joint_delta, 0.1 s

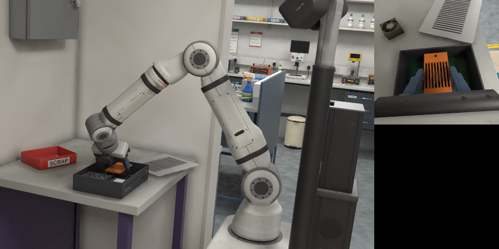R joints -11 25 109 -50 65 -50, 552 -64 61, 2 -70 -71, -100 -2 -1, 53. Torso joints 388. Camera -110 1328 544, 29 -93 -21, -95 -31 8

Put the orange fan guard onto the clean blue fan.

R501500499504499495490
